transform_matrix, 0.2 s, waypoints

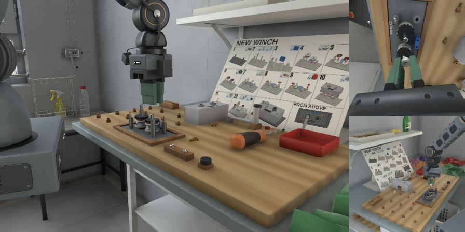R 395 18 111, 0 0 -100, 82 57 0, 14. Camera 234 -589 219, 33 92 -24, 94 -34 0
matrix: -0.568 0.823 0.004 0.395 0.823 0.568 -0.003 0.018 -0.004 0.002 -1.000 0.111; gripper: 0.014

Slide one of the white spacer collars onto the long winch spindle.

matrix: -0.568 0.823 0.000 0.383 0.823 0.568 0.003 0.043 0.003 0.002 -1.000 0.115; gripper: 0.000
